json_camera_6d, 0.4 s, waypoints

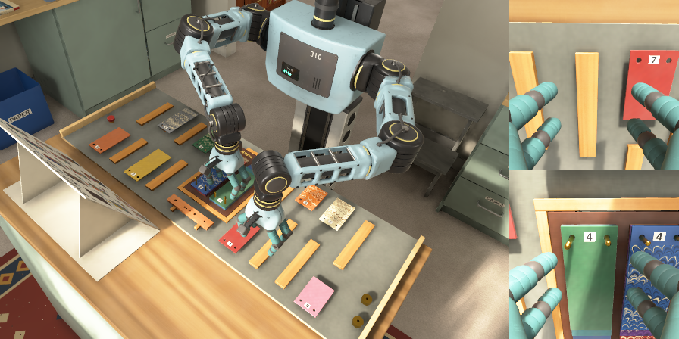R -77 39 1072, -6 70 71, -78 -48 40, 62, tips 19 -39 131, 19 39 131, -19 39 131, -19 -39 131. L 18 159 939, -6 69 72, -78 -48 40, 63, tips 19 40 131, 19 -39 131, -19 -39 131, -19 39 131. Base. Camera 862, 6 -70 -71
{"right": {"position": [-0.077, 0.039, 1.072], "rotation": [-0.621, 0.531, -0.577, -0.782, -0.477, 0.402], "gripper": 0.062, "thumb": [0.019, -0.039, 0.131], "index": [0.019, 0.039, 0.131], "middle": [-0.019, 0.039, 0.131], "ring": [-0.019, -0.039, 0.131]}, "left": {"position": [0.018, 0.159, 0.939], "rotation": [-0.621, 0.534, -0.573, -0.781, -0.482, 0.397], "gripper": 0.063, "thumb": [0.019, 0.040, 0.131], "index": [0.019, -0.039, 0.131], "middle": [-0.019, -0.039, 0.131], "ring": [-0.019, 0.039, 0.131]}, "base": [0.000, 0.000, 0.000]}

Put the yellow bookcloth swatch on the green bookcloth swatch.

{"right": {"position": [-0.234, -0.020, 1.091], "rotation": [-0.621, 0.533, -0.575, -0.782, -0.478, 0.401], "gripper": 0.064, "thumb": [0.019, -0.040, 0.131], "index": [0.019, 0.040, 0.131], "middle": [-0.019, 0.040, 0.131], "ring": [-0.019, -0.040, 0.131]}, "left": {"position": [0.018, 0.159, 0.939], "rotation": [-0.621, 0.534, -0.574, -0.781, -0.481, 0.398], "gripper": 0.063, "thumb": [0.019, 0.040, 0.131], "index": [0.019, -0.040, 0.131], "middle": [-0.019, -0.040, 0.131], "ring": [-0.019, 0.040, 0.131]}, "base": [0.000, 0.000, 0.000]}
